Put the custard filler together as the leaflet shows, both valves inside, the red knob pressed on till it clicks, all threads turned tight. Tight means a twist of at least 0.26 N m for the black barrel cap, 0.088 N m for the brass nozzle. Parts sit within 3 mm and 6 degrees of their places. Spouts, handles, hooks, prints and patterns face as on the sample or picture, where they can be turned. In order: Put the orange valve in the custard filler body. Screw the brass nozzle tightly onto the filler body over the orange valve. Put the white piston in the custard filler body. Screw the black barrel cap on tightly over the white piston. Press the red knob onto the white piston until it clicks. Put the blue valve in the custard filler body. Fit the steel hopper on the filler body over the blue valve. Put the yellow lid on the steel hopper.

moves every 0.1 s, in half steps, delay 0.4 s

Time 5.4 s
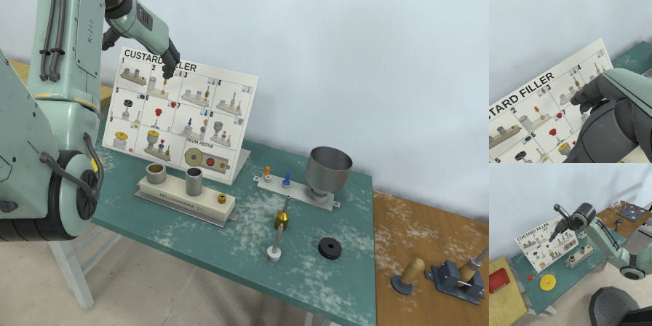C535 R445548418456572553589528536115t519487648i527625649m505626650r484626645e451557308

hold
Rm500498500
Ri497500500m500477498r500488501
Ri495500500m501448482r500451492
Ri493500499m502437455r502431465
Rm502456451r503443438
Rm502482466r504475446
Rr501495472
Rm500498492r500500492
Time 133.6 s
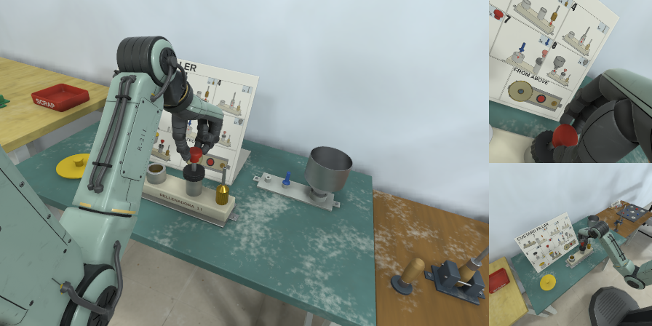C535 R483590387500600501560499580028t520530649i531577650m508577649r487551568e458585293

hold
Rt501516496i499493498m499492497
Rt502525493i499489496m499488495
Rt502526493i498488497
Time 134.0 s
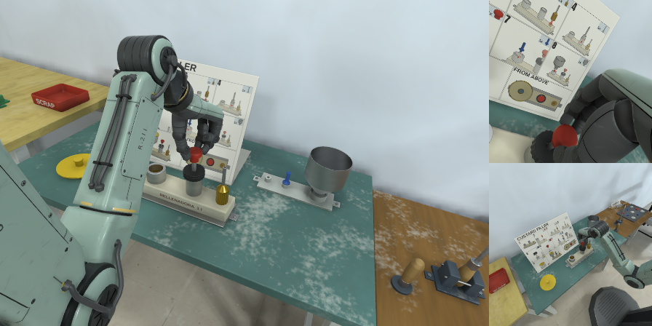C535 R483590387500600500560500580027t520530648i531577650m508576649r487551568e458585293

Rt502526493m500487495
R500502500i498488496
R500504500i498487496
R500506500t502527492
R500510500t502531490i498485495m499485494
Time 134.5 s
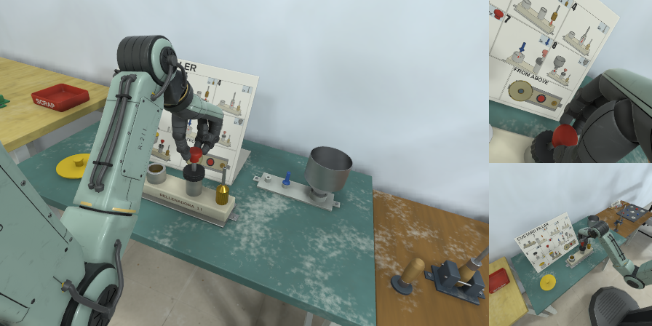C535 R483590387500600500560500580026t520531648i531577649m507576649r487551568e458585293

R500514500t503534488i498483494m499483493
R500518500t503536487i498482494m500482492
R502520500
R500524500t504537486
R500526500i497483494
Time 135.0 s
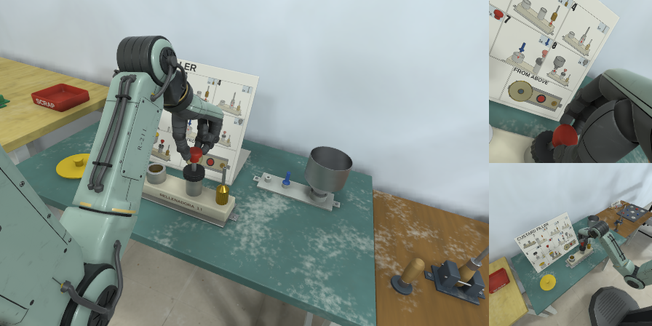C535 R483590387500600501560499580026t520531648i531576650m507576649r487551568e458585293

hold
hold
R500530500
R500532500
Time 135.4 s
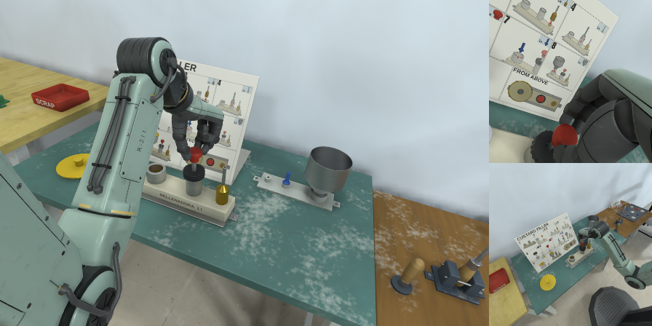C535 R483591387500600501560499580025t520531648i532576650m509576649r487551568e457585292

R500536500
R500538500
hold
hold
R500524500
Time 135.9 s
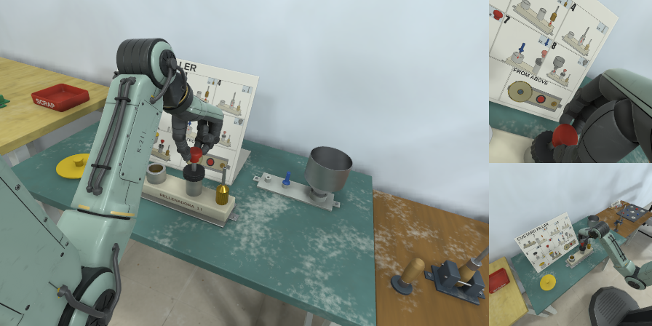C535 R483591387500600502560498580025t520531648i531576649m509575649r487551568e457585292

R500512500
R500506500
R500502500t502528491i497487496m499487495
R500500500t501510498i499496499m499495499
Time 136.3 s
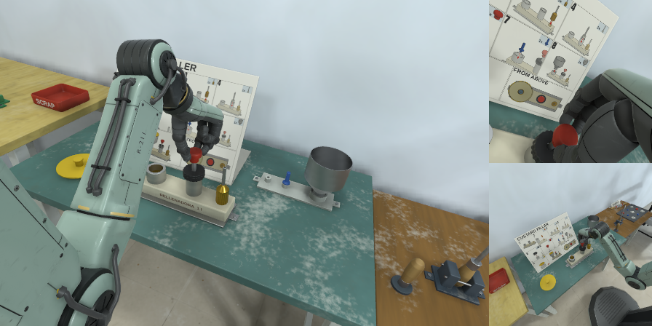C535 R483591387500600502560498580025t520531648i532576649m509576649r487551568e457585292

Rt500499500i501500500m500500499
Ri500501500m500500499
Rm501501500
R500500500t500500499i500501500m500501500
R500498500t500498500i500503500m500503500
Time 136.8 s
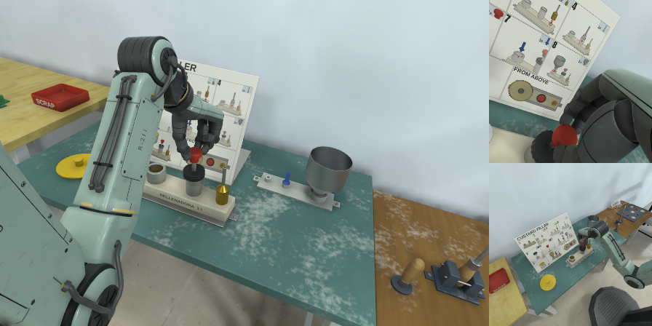C535 R483591387500600500560500580027t520530648i531577650m508576650r487551568e458585293

R502488498500502502500t500494500i500508500m500509500r500499503
R508478497501506504500t500494500i499509500m500510500r500498507
R524476496505516505500t500497500r500497508
R542478495507528507500r500499507
R554484497508532509500r500500505
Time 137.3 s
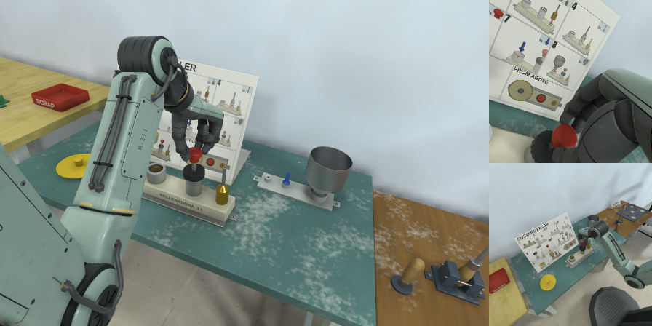C535 R483590387500600500560500580033t520528648i532580650m509579649r487551568e458585293

R559494502508534509500m499500501r500500503
R558506508509534507500
R555514513511534506500
R554522517511534504500
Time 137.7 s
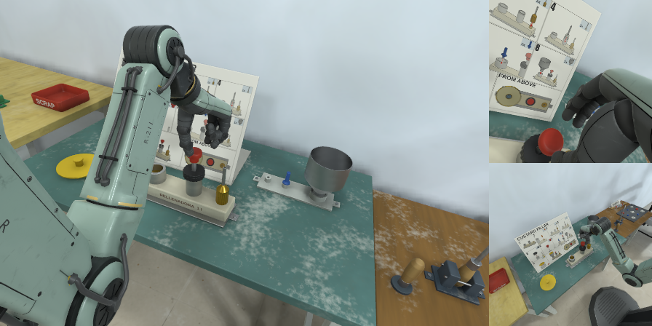C535 R490585387495600505571500570046t520523648i531588650m509588649r487549577e460584297

R550530520511534504500
R548536520511534502500
R548540520511534502500
R548542520513534502500
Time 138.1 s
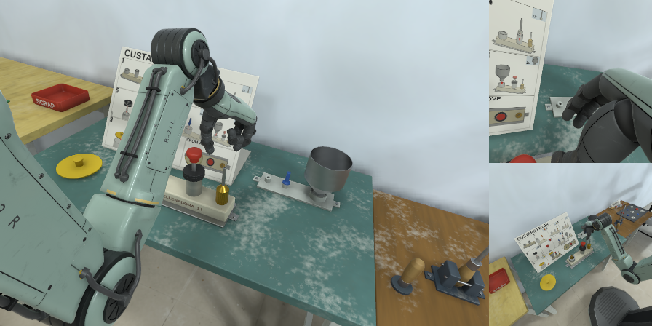C535 R502587389491599514587501549046t520523648i531588650m508588650r487548579e462584298

R546542521512532500500
R540538518510528500500
R533530513508524499500
R517516507506514499500
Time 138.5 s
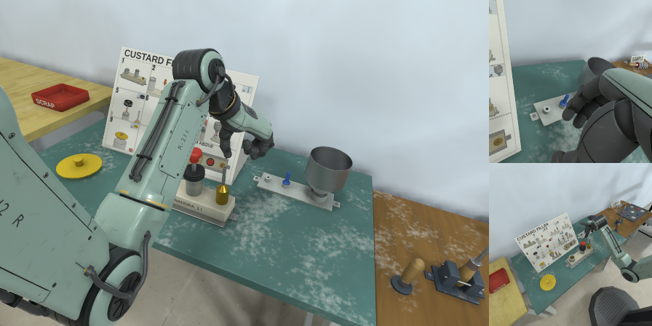C535 R512594393493597522596501528046t520523648i531588650m508588650r487548579e463584299

R505504503
hold
hold
Rt500500501i500502501m500499499
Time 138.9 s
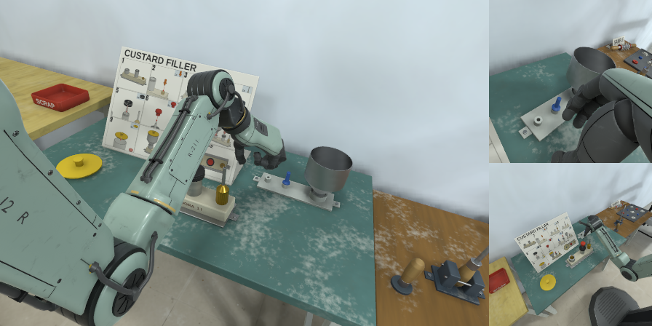C535 R522602398498595531600500506046t520523648i531588650m508588650r487548579e464583300

Rt499492502i498511502m499489494
Rt499479502i495521502m499473475
Rt500471500i493527500m500467453
Rt500474497i493522497m500478455
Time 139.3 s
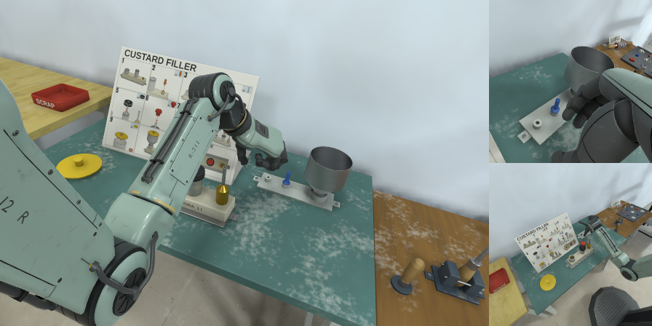C535 R522602398498595532600500504046t520523648i531589650m508588650r487548579e464583300

Rt501484497i494515496m501493473
Rt500493498m501498490
Ri498503499m501500494
Rm500501495
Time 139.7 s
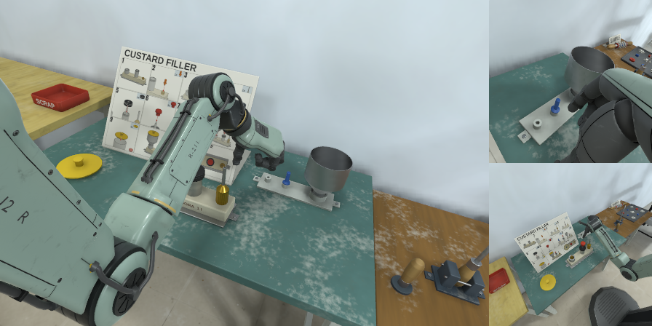C535 R522602398498595532600500504068t519498650i525615652m507555611r487548579e464583300

R502502500502504500500t500507501i499490502
R506506501504512499500t500511501i500488501
R509508505508522499500t500513501i500490501
R513510506510530498500t500511500i500493500
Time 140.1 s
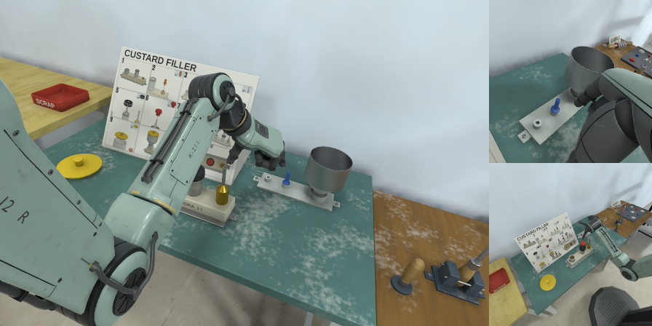C535 R522602398498595532600500504082t519487647i520625648m508552591r487548579e464583300

R515512506512532498500t500511500i500492500
R515512506512534498500t500511500i500490500
R515512506511534496500t500511500i500489500
R513510506511534496500t500511500i500489500
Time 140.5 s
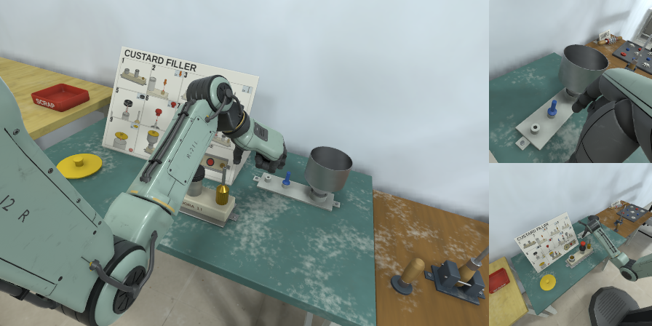C535 R525604399505593537599500489061t520502649i520612650m508553590r487548579e464583301

R513510506511534496500t500510500i500489500
R515512506511534494500t500509500i500490500
R514512508511534492500t500509500i500490500
R513510506511534492500t500509500i500489500
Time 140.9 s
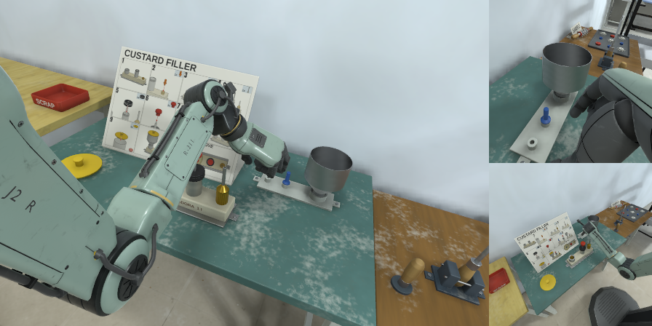C535 R529606401517589543593500463041t520516649i520598650m508553590r487548579e464582305

R513508506511534492500t500509500i501489500
R511508506509534492500t500504500i500495500
R511510506509534490500t500503500i500496500
R511512504509534490500t500500499
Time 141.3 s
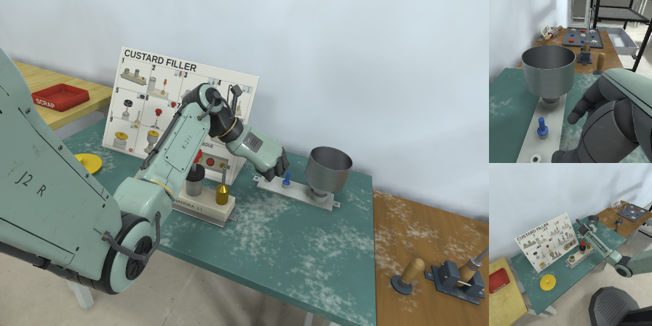C535 R532608402531584544582500443025t519526649i520587650m508553590r487548579e464580309

R509512505507530491500t500506498i501492498m500500499r500500499
R507512507505524493500t500501500i500499500m501500500r500500501
R505508505503514495500i500499500m501500500r500500501
Rt501505499i501495498m500500498r500500499
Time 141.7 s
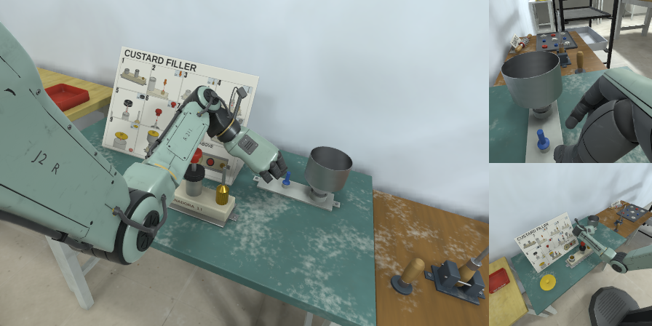C535 R535610403548578540564500423015t520532649i520579650m508553590r487548579e465577317

Rt500500501i500502500m499500500r499500500
Rt500500501r500500501
Rr500500501
R505504503
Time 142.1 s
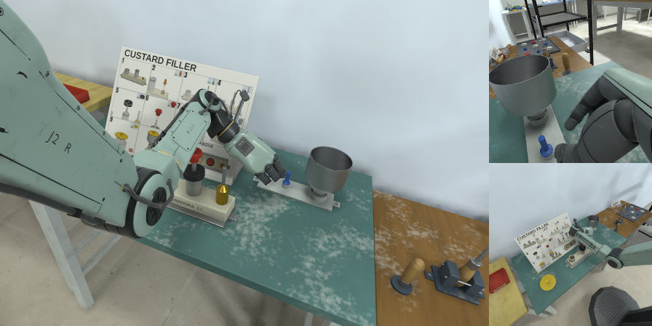C535 R537612404558574534551500414009t520535648i521574649m508553589r487548580e466573325

R514508510500502502500
R523512514
R532518519
R532520519498498500500
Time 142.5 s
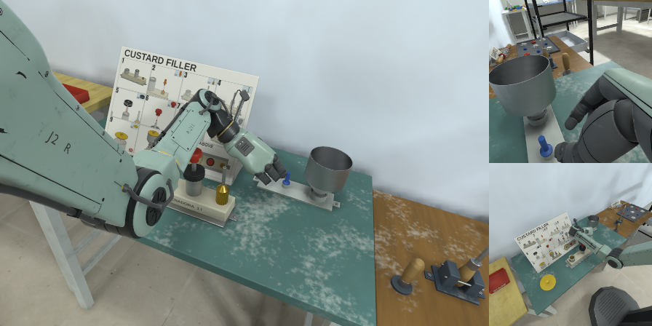C535 R538613404558574534552500414011t520535649i521577650m508553589r486548580e466573325

R527520516
R520518511500498500500
R514512508
R507508503t500506499i500498500
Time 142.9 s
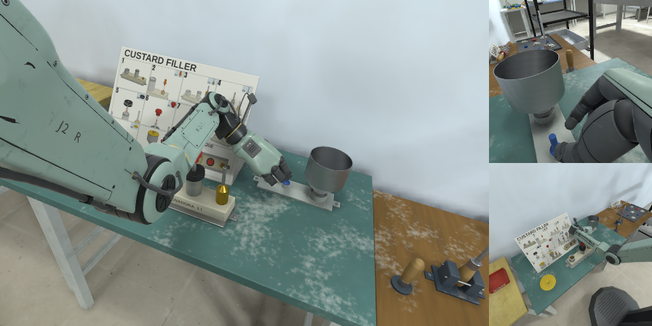C535 R543616407557575534551500414011t520535649i521577650m508553589r486548580e469570329

R502502502t500507499i500496500
Rt500506500
Rt500504500i500496500
R500500500t500503500i501496500
